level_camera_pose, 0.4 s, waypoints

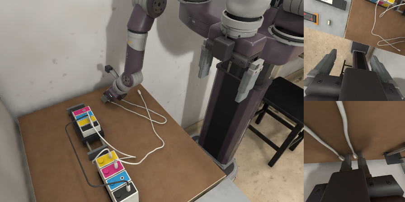R -200 644 716, -60 74 32, -48 -1 -88, 21. L 161 289 374, 0 100 0, -62 0 78, 94. Camera 662, 1 68 73, 100 -1 0
R450661429440574532452499412021 L540572344500600500438500578094

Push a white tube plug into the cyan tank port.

R450661429440574530453498412000 L540572343500600500439500579094
